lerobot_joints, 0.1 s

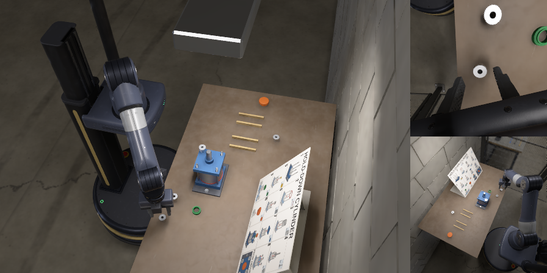R joints 57 52 71 0 58 14, 355 -446 58, 0 0 -100, 94 34 0, 50. Torso joints 532. Base. Camera 755 -1036 1345, -21 58 -78, 96 27 -5
{"j1.pos": 56.5, "j2.pos": 51.6, "j3.pos": 70.8, "j4.pos": 0.2, "j5.pos": 57.8, "j6.pos": 13.6, "grip.pos": 46, "t1.pos": 532.0, "forward.pos": 0.0, "left.pos": 0.0, "turn_left.pos": 0.0}

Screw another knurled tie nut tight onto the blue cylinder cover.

{"j1.pos": 56.5, "j2.pos": 53.2, "j3.pos": 71.0, "j4.pos": 0.3, "j5.pos": 55.8, "j6.pos": 13.9, "grip.pos": 46, "t1.pos": 532.1, "forward.pos": 0.0, "left.pos": 0.0, "turn_left.pos": 0.0}
